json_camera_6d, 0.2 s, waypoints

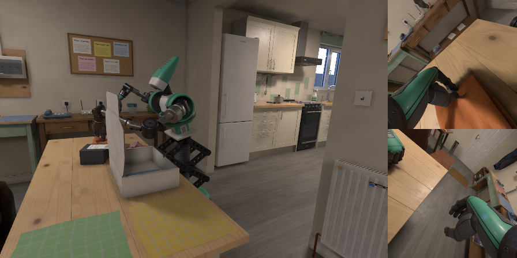R -625 -136 1719, -2 98 21, -88 8 -46, 34, tips 15 22 125, 21 71 125, 4 71 125, -12 71 122, -27 73 110. L -593 68 1401, 1 99 14, 41 12 -91, 0, tips 16 -37 125, 22 -50 126, 8 -50 126, -12 -47 122, -27 -49 109. Base. Camera 1205, 3 -98 -21
{"right": {"position": [-0.625, -0.136, 1.719], "rotation": [0.465, 0.200, -0.862, -0.885, 0.080, -0.459], "gripper": 0.034, "thumb": [0.015, 0.022, 0.125], "index": [0.021, 0.071, 0.125], "middle": [0.004, 0.071, 0.125], "ring": [-0.012, 0.071, 0.122], "little": [-0.027, 0.073, 0.110]}, "left": {"position": [-0.593, 0.068, 1.401], "rotation": [0.914, -0.061, 0.401, 0.405, 0.123, -0.906], "gripper": 0.000, "thumb": [0.016, -0.037, 0.125], "index": [0.022, -0.050, 0.126], "middle": [0.008, -0.050, 0.126], "ring": [-0.012, -0.047, 0.122], "little": [-0.027, -0.049, 0.109]}, "base": [0.000, 0.000, 0.000]}

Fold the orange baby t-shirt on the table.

{"right": {"position": [-0.625, -0.136, 1.719], "rotation": [0.465, 0.202, -0.862, -0.885, 0.078, -0.459], "gripper": 0.034, "thumb": [0.015, 0.022, 0.124], "index": [0.021, 0.072, 0.125], "middle": [0.004, 0.071, 0.125], "ring": [-0.012, 0.072, 0.122], "little": [-0.027, 0.074, 0.110]}, "left": {"position": [-0.590, 0.039, 1.391], "rotation": [0.913, -0.064, 0.403, 0.408, 0.119, -0.905], "gripper": 0.000, "thumb": [0.020, -0.075, 0.105], "index": [0.019, -0.028, 0.115], "middle": [0.005, -0.039, 0.120], "ring": [-0.012, -0.048, 0.122], "little": [-0.027, -0.050, 0.109]}, "base": [0.000, -0.001, 0.000]}
